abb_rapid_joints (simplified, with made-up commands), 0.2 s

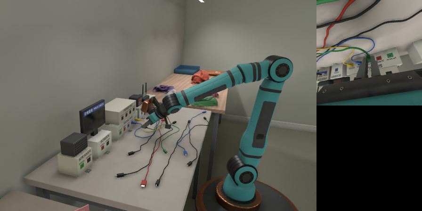R joints -38 -13 129 -45 32 64, 550 278 73, 70 7 -71, -11 99 -1, 10. Camera -219 1263 602, 54 -78 -31, -81 -58 4
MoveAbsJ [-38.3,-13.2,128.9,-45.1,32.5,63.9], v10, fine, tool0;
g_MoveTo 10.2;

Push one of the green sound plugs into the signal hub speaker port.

MoveAbsJ [-40.7,-9.0,126.5,-43.7,27.8,60.2], v300, fine, tool0;
g_MoveTo 0.1;
